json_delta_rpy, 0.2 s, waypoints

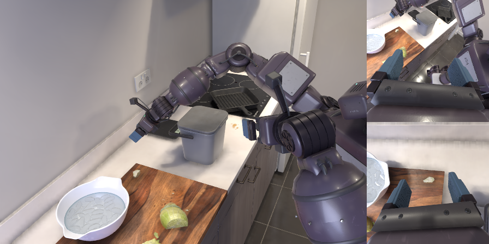R 690 -552 254, 58 -37 -73, -52 -85 1, 78. L 476 75 592, -13 -89 -43, -99 14 1, 94. Camera 833 623 981, -24 -83 -51, -95 30 -5

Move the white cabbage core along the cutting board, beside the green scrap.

{"right": {"position": {"x": 17.0, "y": 3.1, "z": -20.9}, "rotation": {"roll": 1.1, "pitch": 0.1, "yaw": -1.5}}, "left": {"position": {"x": -0.8, "y": 0.0, "z": 0.4}}}
